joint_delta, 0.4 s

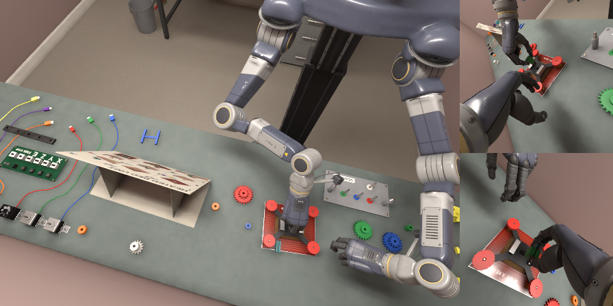R joints 13 51 -72 86 21 -77 50, 532 25 95, 0 0 -100, 97 23 0, 17, tips 15 31 124, 24 63 125, 6 62 125, -10 42 56, -22 42 51. L joints 25 69 -56 36 88 -96 -97, 585 201 113, 0 0 -100, 23 97 0, 54, tips 15 -12 124, 24 -81 125, 6 -81 125, -10 -40 66, -21 -39 60. Torso joints 622. Base. Camera 789 -143 921, -45 -12 -88, -32 95 3

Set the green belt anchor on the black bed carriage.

R470487500454473523528486t501516495i499492497m500492496r500499500l501499501 L500500500499500500500501t500500500i500499500m500500500r500500500l501500499 B500500500
